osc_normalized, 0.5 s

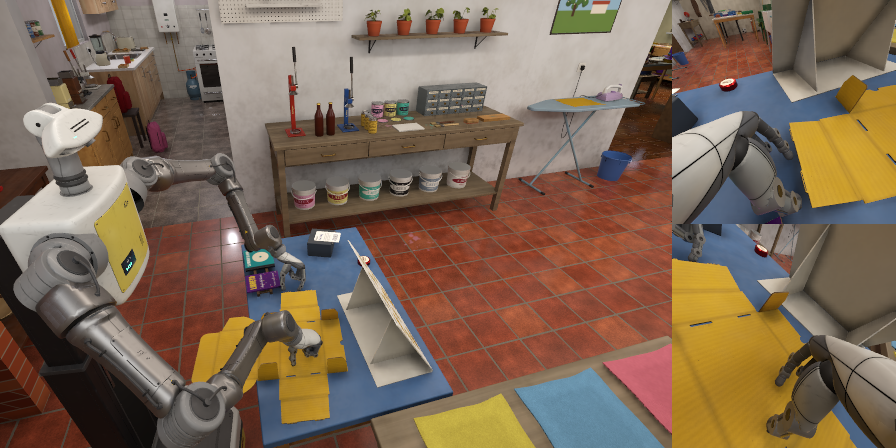R 570 -72 798, -13 -2 -99, 90 42 -13, 28, tips 12 10 134, 24 64 134, 6 43 69, -11 40 64. L 548 260 804, -10 -44 -89, -98 -13 17, 31, tips 12 -9 134, 25 -69 136, 6 -43 69, -11 -40 63. Base. Camera 570 -867 1821, 11 83 -54, 99 -13 0

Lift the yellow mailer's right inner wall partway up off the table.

[0.000, 0.000, 0.000, 0.000, 0.000, 0.000, 0.40, 0.000, 0.000, 0.000, 0.000, 0.000, 0.000, 0.000, 0.000, 0.000, 0.000, 0.000, 0.000, 0.002, 0.005, -0.029, 0.014, 0.000, 0.000, 0.41, 0.000, 0.000, 0.000, 0.000, 0.000, 0.000, 0.000, 0.000, 0.000, 0.000, 0.000, 0.000, 0.000, 0.000, 0.000]
